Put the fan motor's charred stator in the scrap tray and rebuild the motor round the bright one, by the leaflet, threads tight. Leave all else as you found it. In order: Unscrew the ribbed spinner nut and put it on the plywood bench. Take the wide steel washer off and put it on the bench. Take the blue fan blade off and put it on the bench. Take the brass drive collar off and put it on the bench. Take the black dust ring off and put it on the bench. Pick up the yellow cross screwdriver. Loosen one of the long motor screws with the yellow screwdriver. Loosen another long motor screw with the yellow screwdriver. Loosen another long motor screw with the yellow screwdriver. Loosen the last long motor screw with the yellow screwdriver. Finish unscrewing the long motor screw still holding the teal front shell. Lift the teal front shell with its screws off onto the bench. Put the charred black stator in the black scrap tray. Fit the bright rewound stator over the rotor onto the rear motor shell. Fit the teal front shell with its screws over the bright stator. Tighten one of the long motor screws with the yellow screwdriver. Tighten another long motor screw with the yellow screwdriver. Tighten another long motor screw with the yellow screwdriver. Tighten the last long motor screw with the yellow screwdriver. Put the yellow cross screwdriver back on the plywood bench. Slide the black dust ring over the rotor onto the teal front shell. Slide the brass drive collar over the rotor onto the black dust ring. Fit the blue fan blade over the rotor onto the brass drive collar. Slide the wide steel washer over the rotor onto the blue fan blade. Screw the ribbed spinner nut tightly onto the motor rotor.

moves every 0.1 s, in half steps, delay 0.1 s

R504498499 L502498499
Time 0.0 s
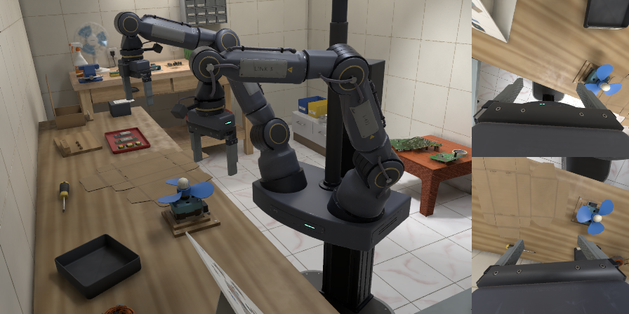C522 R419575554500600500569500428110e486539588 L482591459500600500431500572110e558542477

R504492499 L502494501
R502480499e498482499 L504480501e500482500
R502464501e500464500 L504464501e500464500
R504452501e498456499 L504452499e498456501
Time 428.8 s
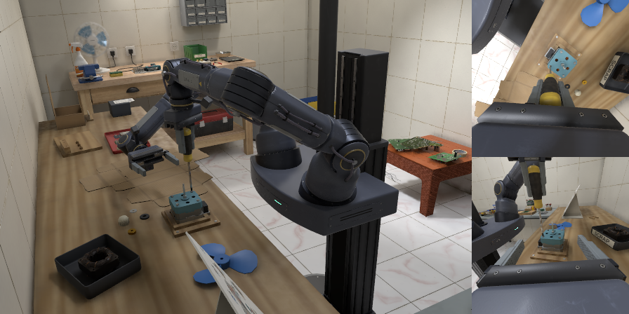C522 R433626542563507423422500437110e450577623 L457605524500600500442500418029e504548461

L503482497500452500500e507490504
L503492497500406500500e512482507
L501498496500384500500e517474510
L503498497501380502500
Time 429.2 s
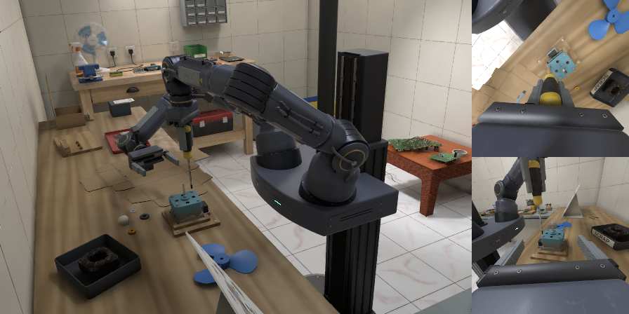C522 R433626542563507423422500437110e450577623 L457603524500600500485500401029e506544463

L503498497501380502500
L503498497500380500500e516476514
L503498497500380500500
L503498497500378500500
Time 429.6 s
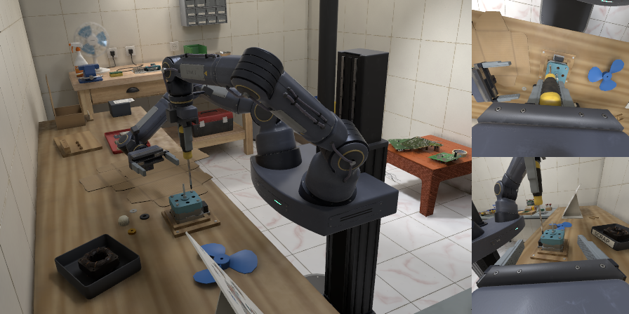C522 R433626542563507423422500437110e450577623 L457603523500600500567500426029e510538466

L506498498500378500500
L506500498500382500500
L506500498500378500500e515480517
L506498498500380500500
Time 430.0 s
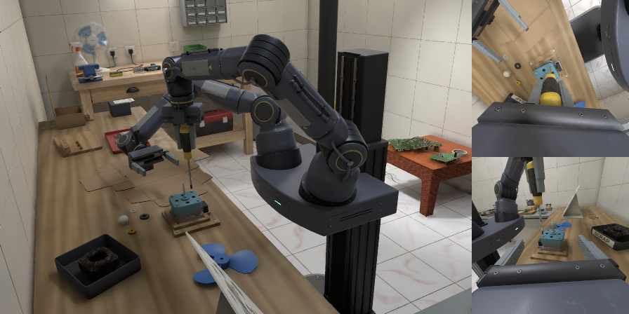C522 R433626542563507423422500437110e450577623 L458603523500600500600500506029e515532470

L504498499500378500500
L504498501500380500500
L505498503500382500500
L504498501500382500500
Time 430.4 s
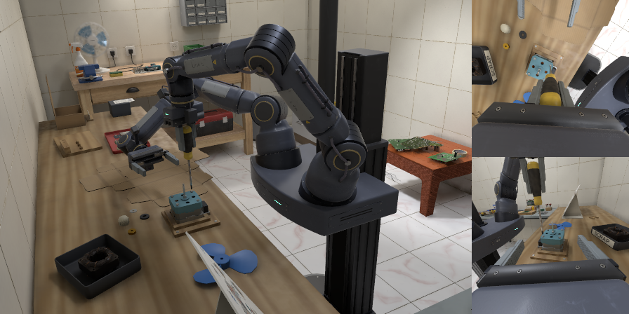C522 R433626542563507423422500437110e450577623 L458603523500600500557500582029e518528476

L502498501500380500500e510488522
L502498501500378500500
L502500501500380500500
L502500501501380502500
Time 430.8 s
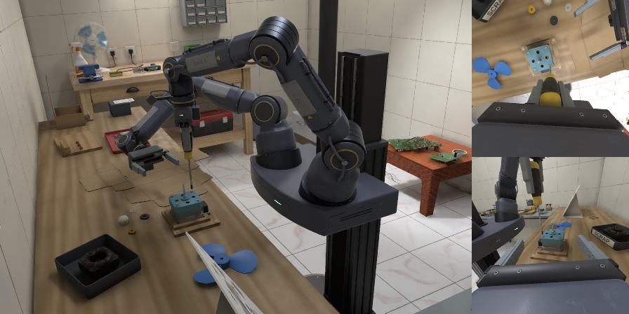C522 R433626542563507423422500437110e450577623 L458603524500600500471500596029e521525481

L501498502501380502500
L500498500500378500500
L500498500500382500500
L500500500500380500500e506494523
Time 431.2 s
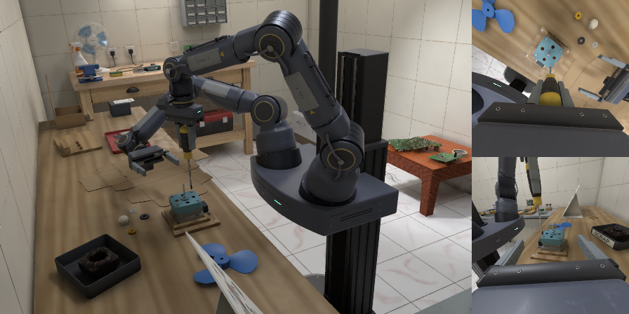C522 R433626542563507423422500437110e450577623 L458603524500600500412500547029e523523486

L501498498500378500500
L501498498500382500500
L499498498501380502500
L499500498499388502500
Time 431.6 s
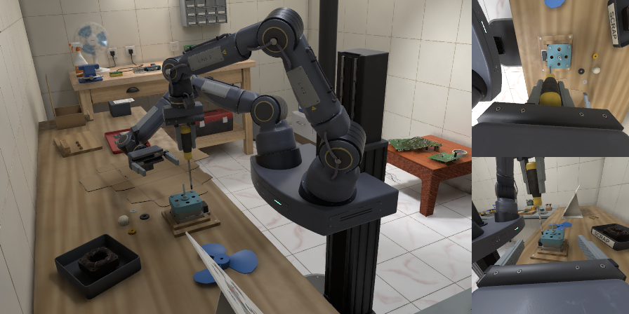C522 R433626542563507423422500437110e450577623 L457603524500600500413500451029e526521493

L501508498500430500500
L504514499500482500500
L504510499500546500500
L504502501500594500500
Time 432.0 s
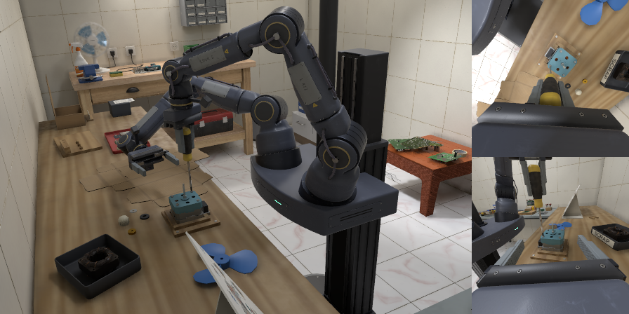C522 R433626542563507423422500437110e450577623 L457605524500600500436500423029e526521495

L504502501500616500500
L504502499500622500500e484510463
L506502498502622499500
L505502497502620499500
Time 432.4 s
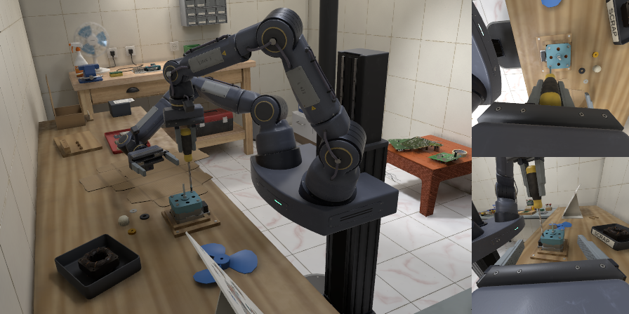C522 R433626542563507423422500437110e450577623 L457605524500600499400500497029e523522488

L506502498500622500500
L506502498500624500500
L503502497500622500500
L503502497502624499500
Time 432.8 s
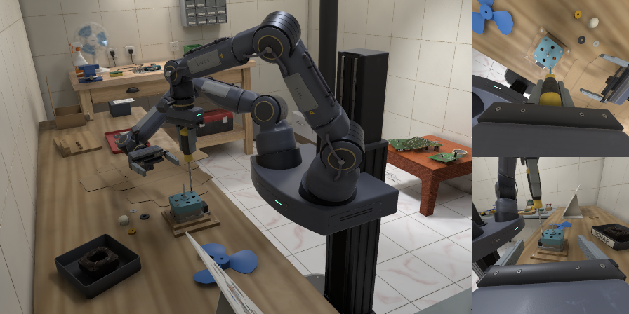C522 R433626542563507423422500437110e450577623 L458605524500600499435500576029e521524483

L503502495500622500500e481520466
L503502497500626500500
L503502495500624500500
L501502496500624500500
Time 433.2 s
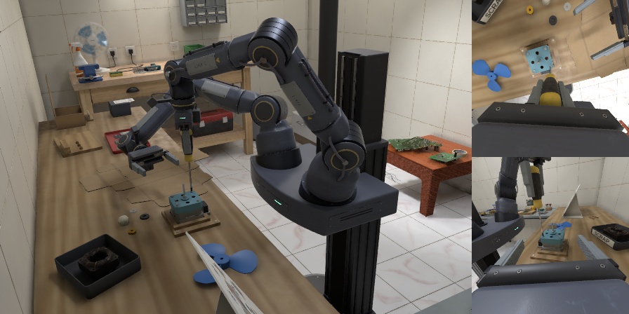C522 R433626542563507423422500437110e450577623 L458605524500600499519501598029e518528476

L501502496500622500500
L501502498500624500500
L501502498500624500500
L499502498500624500500e476530471
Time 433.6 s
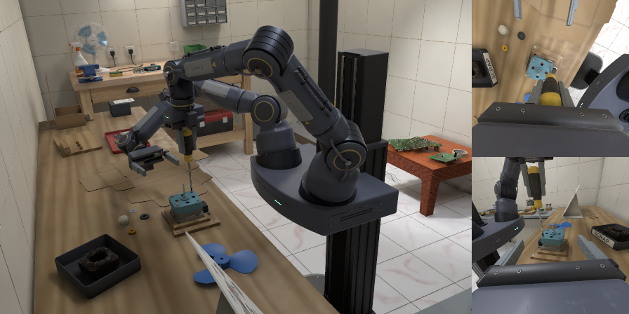C522 R433626542563507423422500437110e450577623 L458605523500600500582500557029e516531473

L499502498500624500500
L499502498502622499500
L499502498502624499500
L500502500500624500500
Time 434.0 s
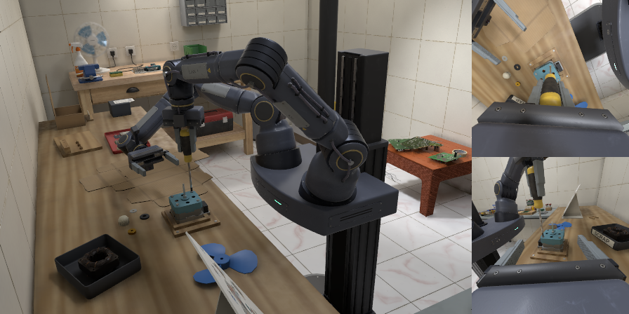C522 R433626542563507423422500437110e450577623 L457605523500600500592500460029e510538466

L502502499500622500500e478534479
L502502499500624500500
L502502499502622499500
L502502501502624499500
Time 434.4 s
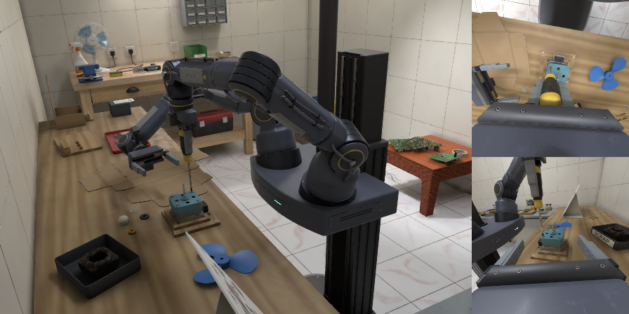C522 R433626542563507423422500437110e450577623 L457605524500600499527499404029e506544463

L502502501500626500500e478538485
L502502501500616500500
L502502499502570499500
L503502497502528499500
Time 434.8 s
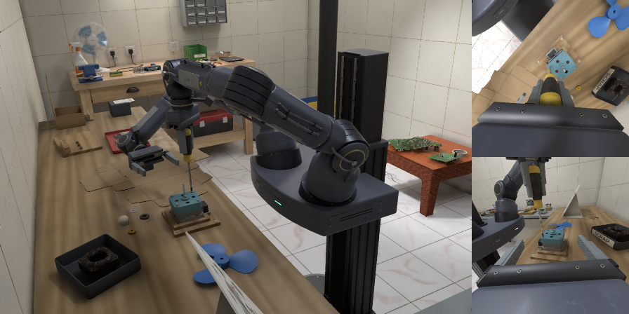C522 R433626542563507423422500437110e450577623 L457605524500600499446499416029e503549461

hold
hold
L502490499
L502480499500494500500
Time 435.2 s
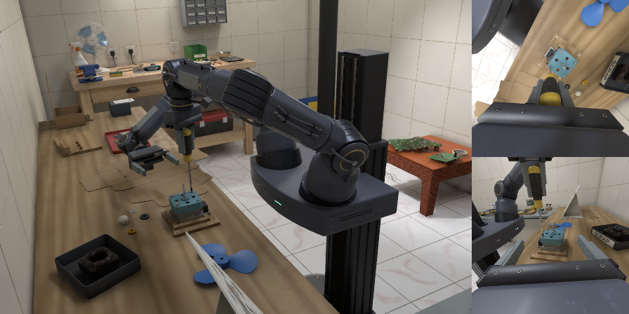C522 R433626542563507423422500437110e450577623 L457605524500600500442500418029e503549461

L503482497501454502500
L503492497500408500500
L503498497500388500500e513478509
L501498496500384500500
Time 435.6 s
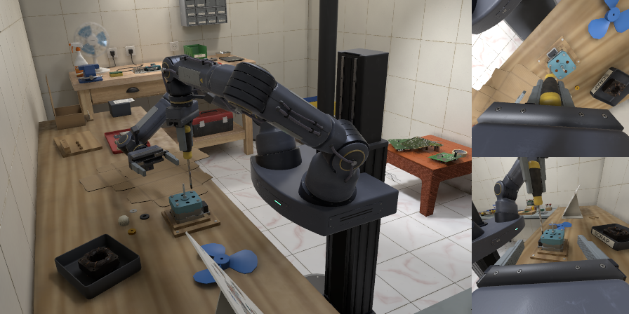C522 R433626542563507423422500437110e450577623 L457603524500600500473500404029e505546462

L503498495501386502500
L503498497501384502500
L505498497500382500500
L505498497500384500500e514480515
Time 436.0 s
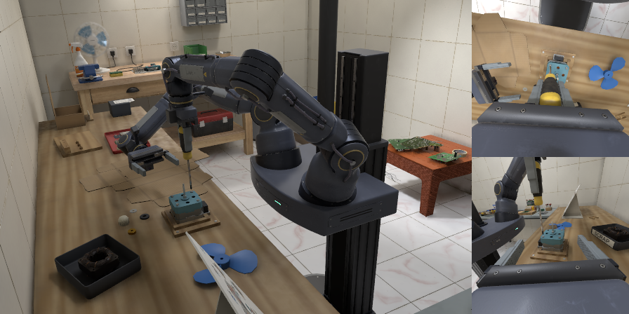C522 R433626542563507423422500437110e450577623 L457603523499600500565500424029e510538466

L506498498500382500500
L506500498500382500500
L506498498500382500500
L506498498500386500500
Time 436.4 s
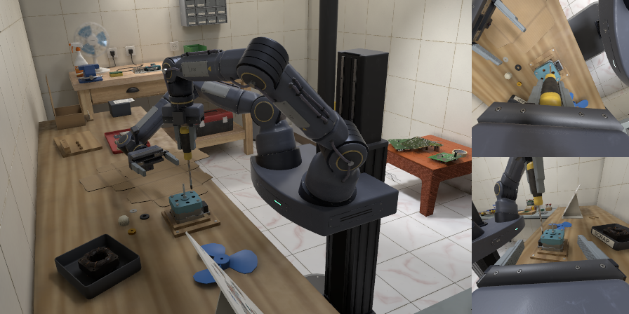C522 R433626542563507423422500437110e450577623 L458603523500600500600500501029e514533470

L504498501500384500500
L504500501500384500500e511484520
L504500501501384502500
L504500501500384500500
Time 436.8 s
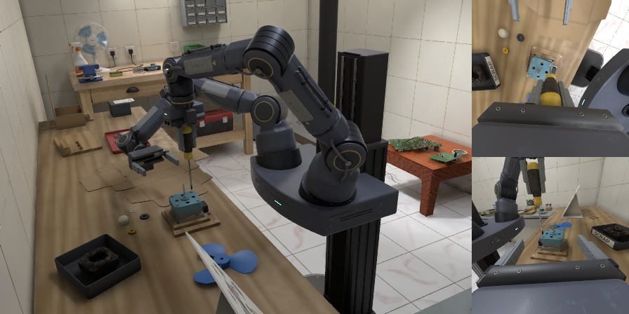C522 R433626542563507423422500437110e450577623 L458603523500600500564500576029e518529474

L503498503500382500500
L502498501500384500500
L502498501501384502500
L502498501501382502500e507490521
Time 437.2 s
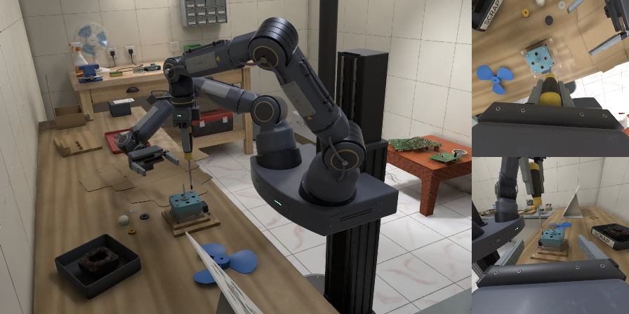C522 R433626542563507423422500437110e450577623 L458604524500600500482500598029e521525481

L502498501500384500500
L500500500500390500500
L500506500501434502500
L502514499501484502500
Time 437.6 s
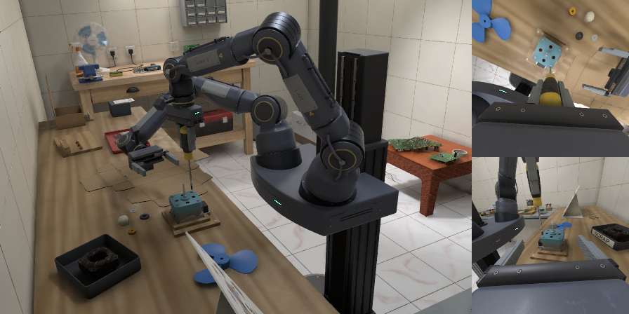C522 R433626542563507423422500437110e450577623 L458604524500600500417500556029e522523485

L505510497500544500500
L503504497500592500500
L503502497500614500500
L503502497500618500500
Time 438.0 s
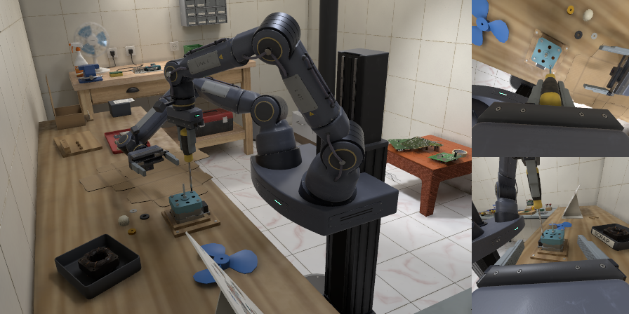C522 R433626542563507423422500437110e450577623 L458605524499600500445500584029e521525481

L503502495500620500500
L503502495500622500500
L503502495500620500500e479522468
L503502495500612500500
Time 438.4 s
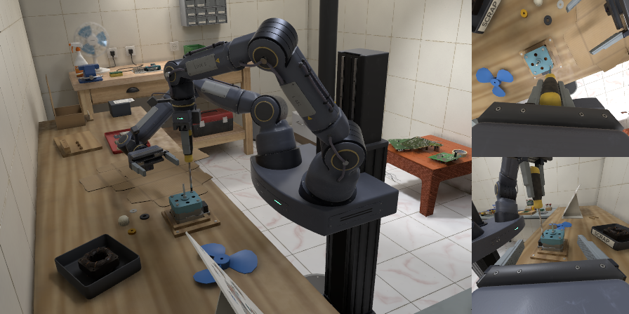C522 R433626542563507423422500437110e450577623 L458605524500600500529500596029e518528475

L501502498500572500500
L502502499500528500500
L504502499
hold
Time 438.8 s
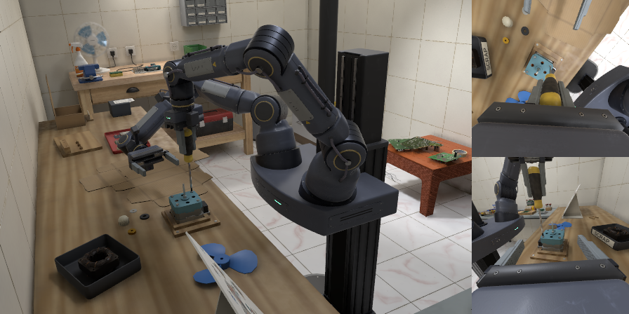C522 R433626542563507423422500437110e450577623 L458605523500600500565500576029e516530473

L504502499500508500500
L502502499500532500500
L501502498500558500500
L501502498500572500500
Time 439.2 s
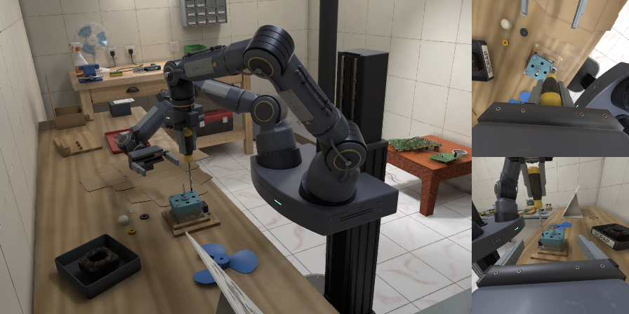C522 R433626542563507423422500437110e450577623 L458605523500600500575500566029e516531472

L501502498500570500500
L502502499500548500500
hold
hold
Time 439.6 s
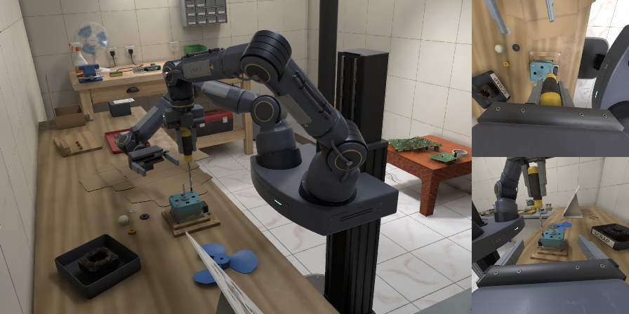C522 R433626542563507423422500437110e450577623 L458605523500600500594500534029e514532471

hold
L504500499500494500500
L504498499500484500500
L504488499500486500500
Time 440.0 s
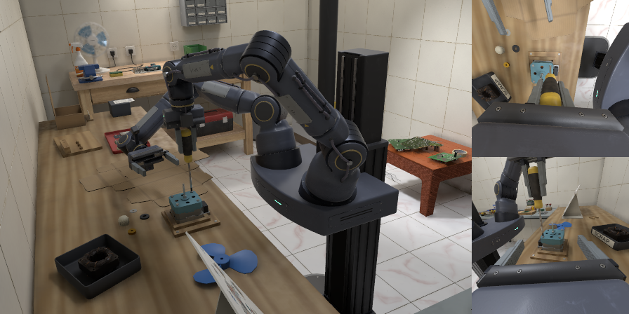C522 R433626542563507423422500437110e450577623 L458605523500600500593500536029e514532471

L504478499500492500500
L503482497500488500500
L504492493500474500500
L504496484500448500500
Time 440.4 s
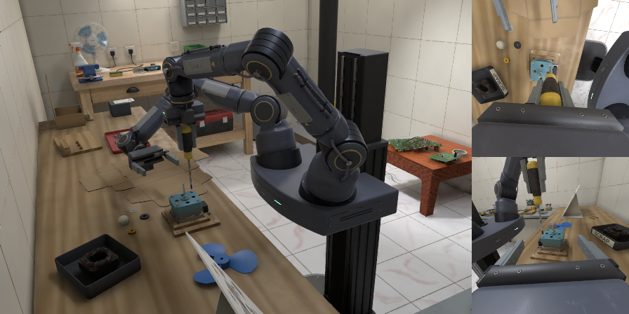C522 R433626542563507423422500437110e450577623 L458603523500600500588500547029e516531472

L507496478501424502500e518488499
L508494473501406502500e523486500
L508494469500396500500e524482504
L509494471500392500500e523482509
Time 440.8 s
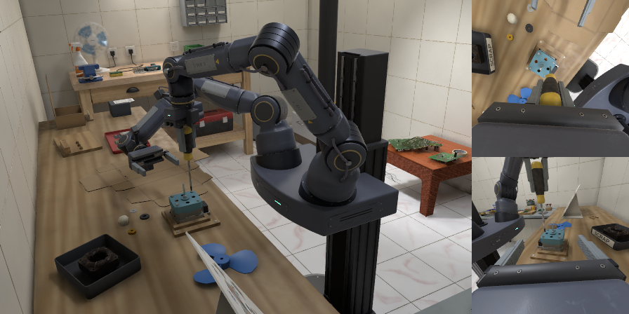C522 R433626542563507423422500437110e450577623 L459602518500600500547500589029e521527472

L507496471500390500500
L503496472500390500500
L497496474500392500500
L490496476500388500500
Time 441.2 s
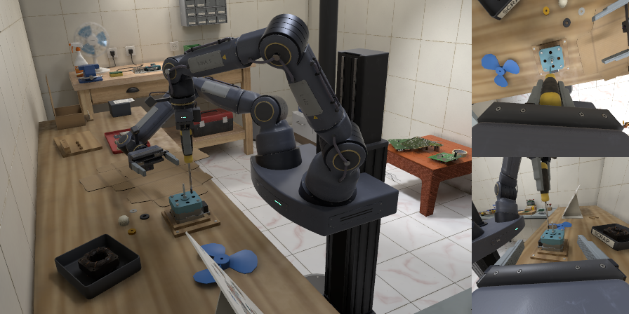C522 R433626542563507423422500437110e450577623 L459602513500600500478500597029e525524474

L484496479500390500500
L480498480500390500500
L481498482501392502500
L479498483501390502500
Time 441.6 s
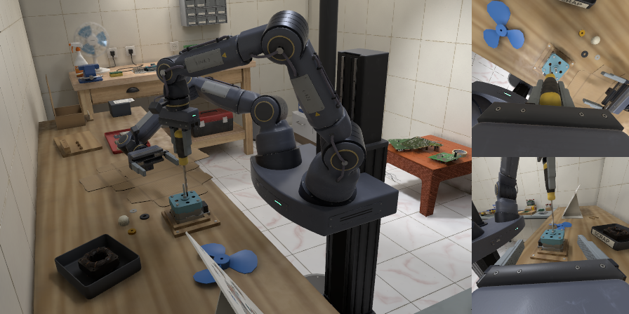C522 R433626542563507423422500437110e450577623 L455601508500600500409500541029e525523479

L479498483500390500500e486504516
L479500483500390500500
L483500484500392500500
L492500492501392502500
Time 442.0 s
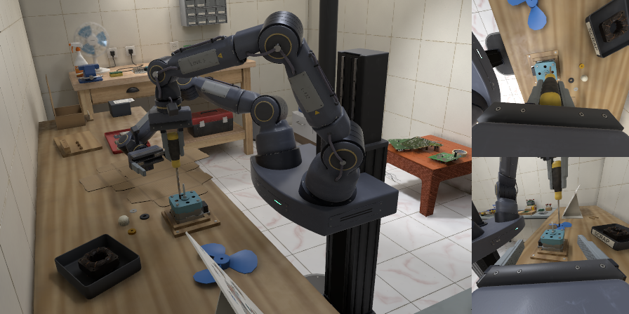C522 R433626542563507423422500437110e450577623 L450601504500600500408500461029e523523483

L497502497500398500500
L501502498500422500500
L501502498498450501500
L504500499500476500500
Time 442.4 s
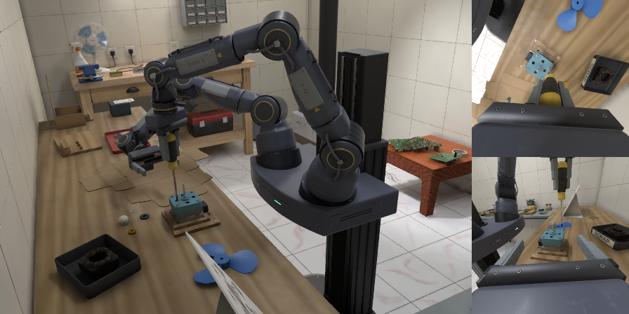C522 R433626542563507423422500437110e450577623 L449602503500600500451500413029e523522488

L504498499500492500500
hold
L502498499
hold
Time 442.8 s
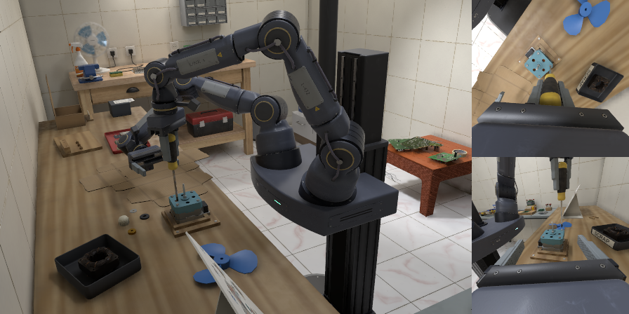C522 R433626542563507423422500437110e450577623 L449602503500600500456500410029e523522488

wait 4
L504504499
L502510499
L501514498
L503512497500508500500
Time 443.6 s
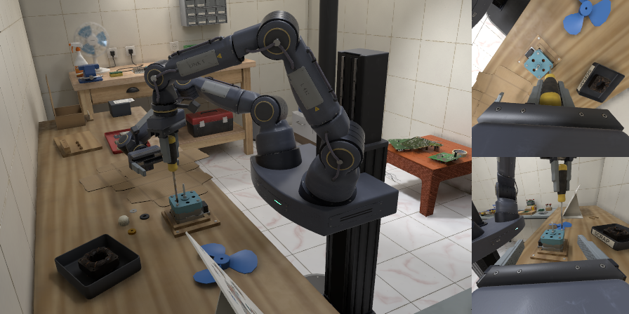C522 R433626542563507423422500437110e450577623 L449604503500600500456500410029e523523488

L504506499500550500500
L504502501500594500500
L504502501500616500500
L504502499500622500500e490512463
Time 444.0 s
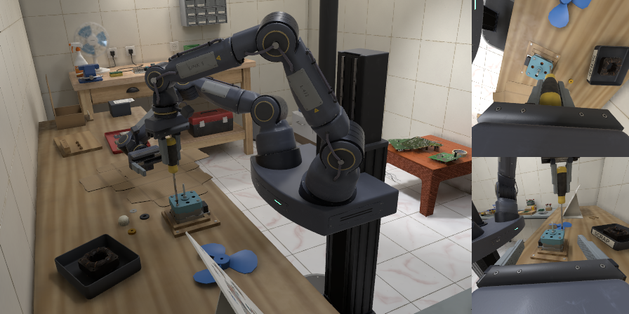C522 R433626542563507423422500437110e450577623 L449605504500600499415499448029e522524484

L504502499502622499500
L504504499502620499500
L506504498500620500500
L506504498500624500500
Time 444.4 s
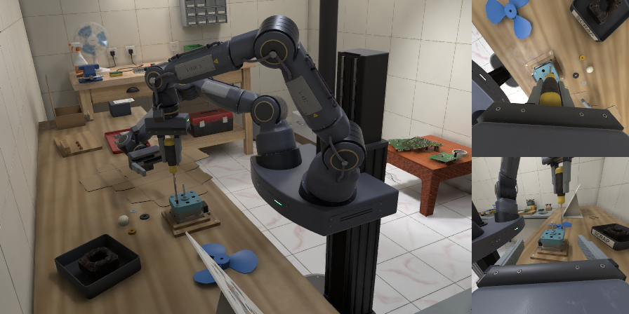C522 R433626542563507423422500437110e450577623 L450605504500600500406500534029e521526478

L506504498500622500500
L504504499500624500500
L503504497500624500500
L503504497502620499500e487520466
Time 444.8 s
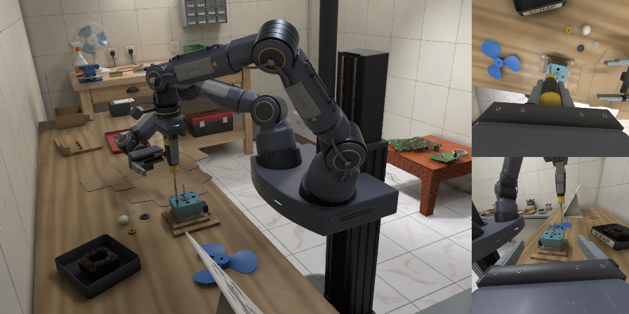C522 R433626542563507423422500437110e450577623 L450605504500600499468500595029e520528472

L503504497500622500500
L503504497500622500500
L503504497500620500500
L503504497502622499500
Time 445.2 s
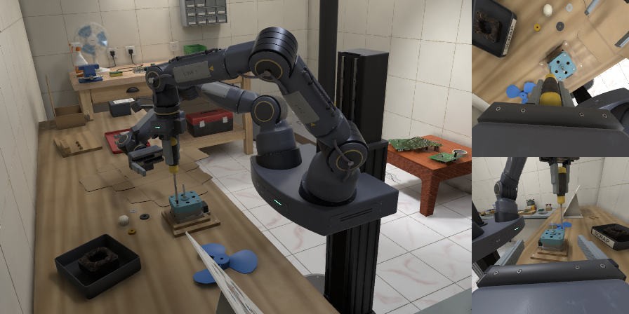C522 R433626542563507423422500437110e450577623 L450605503500600499554501584029e518531466

L501504498502624499500
L501502498500624500500e484528471
L502504499500624500500
L501504498502622499500
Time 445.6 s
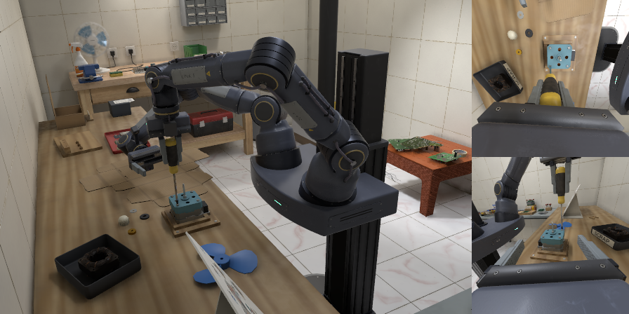C522 R433626542563507423422500437110e450577623 L450605503500600499599500510029e515536461

L501504498502622499500
L502504499500620500500
L502504499500622500500e482532478
L502504499500622500500
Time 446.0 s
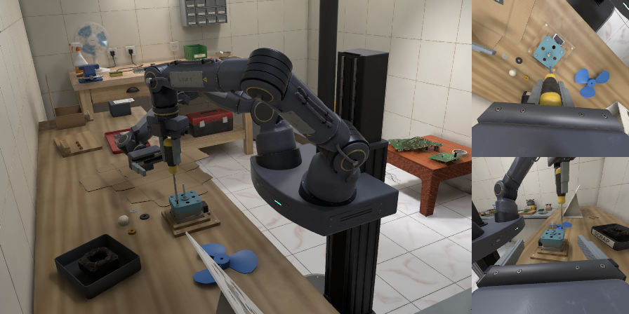C522 R433626542563507423422500437110e450577623 L449605503499600499570500428029e513541457

L502504499501622498500
L502504501499624498500
L502504501500620500500
L502502499500612500500e483532484
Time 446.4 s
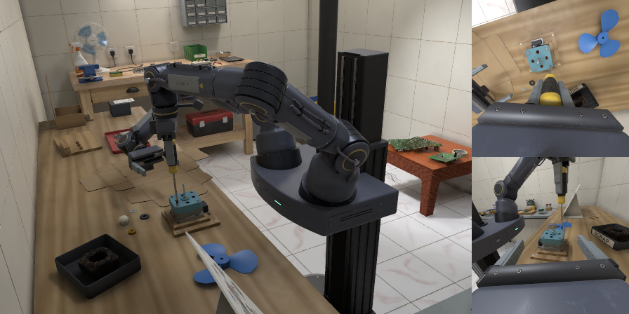C522 R433626542563507423422500437110e450577623 L449605503499600499488499401029e510546454

L504502499502574499500
L504502499502526499500
L504502499500506500500
hold
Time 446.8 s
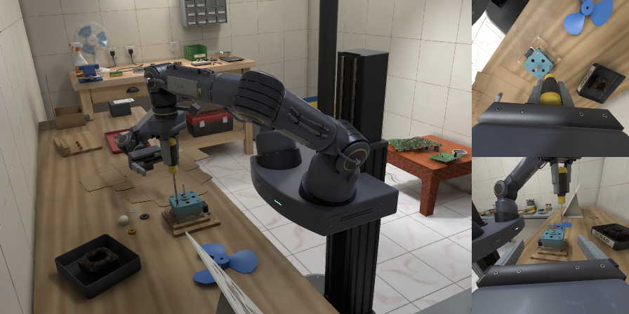C522 R433626542563507423422500437110e450577623 L449605503499600500457499410029e509549452

hold
L502492499
L502482499500492500500
L503482497500450500500
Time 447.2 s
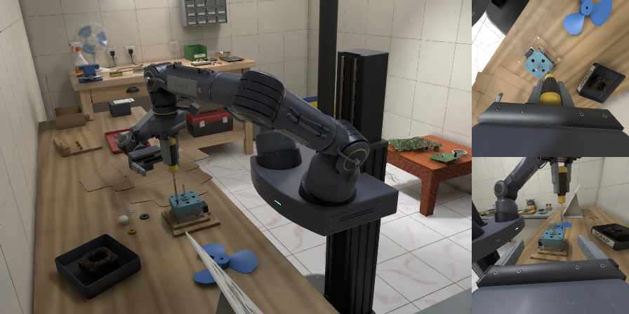C522 R433626542563507423422500437110e450577623 L449603503500600500458500409029e509549453

L503492497500406500500
L503498497500386500500
L503498497500380500500e511478512
L504498499500380500500
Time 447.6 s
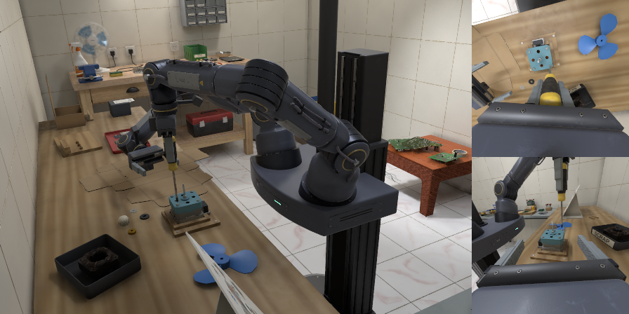C522 R433626542563507423422500437110e450577623 L449603503500600500535500406029e512543456

L506498498500380500500
L506498498501380502500
L506498498500380500500e512482515
L504498499500380500500
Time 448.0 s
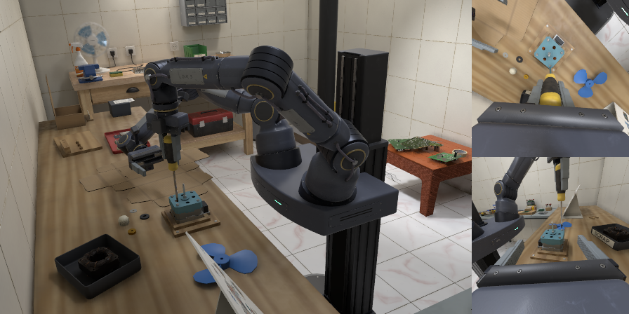C522 R433626542563507423422500437110e450577623 L450603503500600500595500469029e515538459

L504500499500380500500
L504498501500382500500
L504498501500378500500
L504498499500380500500
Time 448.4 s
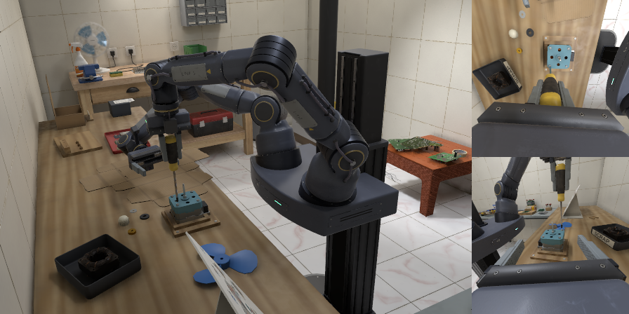C522 R433626542563507423422500437110e450577623 L450603503500600500584500554029e517533464

L504498499500380500500e507486519
L502500501500378500500
L502500501500378500500
L502498501501378502500
